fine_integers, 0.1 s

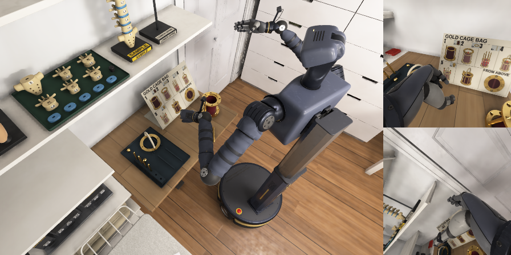R 601 -123 1373, 1 100 -4, 100 -1 -9, 96, tips 15 -12 123, 21 106 124, 4 106 125, -13 107 122, -28 104 102. L 472 330 1023, 50 -37 -78, -63 -78 -3, 19, tips 15 -23 124, 15 -70 125, 7 -44 74, -10 -40 66, -21 -39 60. Base. Camera -243 752 2058, 48 -30 -82, -53 -85 0
60062,-12292,137269,-12840,-11687,-11345,9600,1494,-1206,12305,2111,10565,12424,395,10633,12532,-1255,10669,12162,-2814,10437,10222,47205,33000,102277,26319,-9429,9389,1908,1516,-2293,12430,1507,-7036,12523,666,-4366,7391,-989,-4035,6634,-2100,-3874,5991,0,0,0

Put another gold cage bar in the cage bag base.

60068,-12320,137254,-12845,-11681,-11349,9600,1492,-1200,12307,2112,10562,12425,393,10631,12533,-1256,10666,12164,-2815,10434,10224,44482,38866,102124,27215,-7922,9614,1874,1453,-2293,12426,1466,-7017,12498,662,-4365,7399,-994,-4045,6632,-2068,-3866,5995,-17,4,1
